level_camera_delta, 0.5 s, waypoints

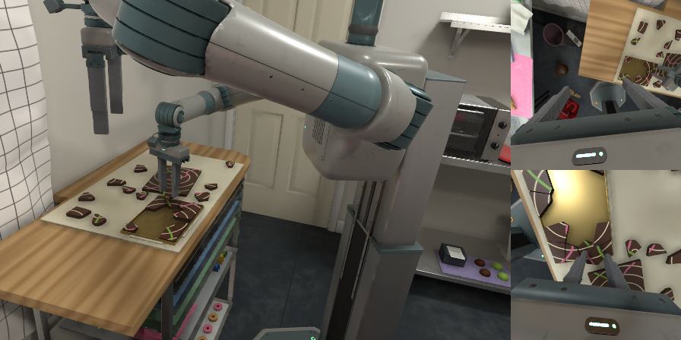R -230 577 1094, -1 100 1, -85 -1 52, 43. L -266 222 708, 0 100 0, -14 0 99, 128. Base. Camera 634, 4 40 92, 100 -10 0

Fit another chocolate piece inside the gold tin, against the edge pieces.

R526504439499519499495 L500500499500500500500 B500500500
